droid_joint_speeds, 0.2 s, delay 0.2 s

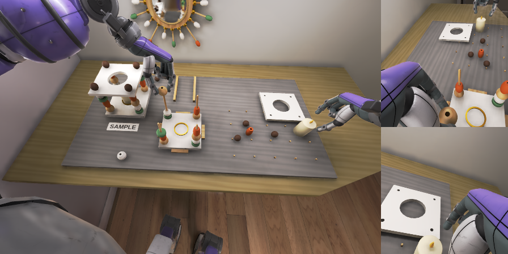R joints 98 70 -89 107 -120 43 -127, 532 -267 99, 0 21 -98, 100 0 0, 35, tips 15 12 124, 15 81 125, 7 44 74, -10 40 65. L joints 81 68 -55 109 101 -72 5, 424 213 167, -41 -19 -89, -75 62 21, 13, tips 15 -27 124, 16 -65 125, 6 -44 64, -10 -42 57. Torso joints 444. Base. Head 20 59. Camera 144 23 493, 48 18 -86, 34 -94 0

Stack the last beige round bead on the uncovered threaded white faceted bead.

[0.00, 0.00, 0.00, 0.00, 0.00, 0.00, 0.00, 0.64, 0.000, 0.000, 0.000, 0.000, 0.000, 0.000, 0.000, 0.000, 0.000, 0.000, 0.000, 0.000, -0.14, -0.02, -0.04, -0.04, -0.08, 0.13, -0.08, 1.00, 0.000, 0.000, 0.000, 0.000, 0.000, 0.000, 0.000, 0.000, 0.000, 0.000, 0.000, 0.000, 0.000, 0.000, 0.000, 0.00, 0.00, 0.00]
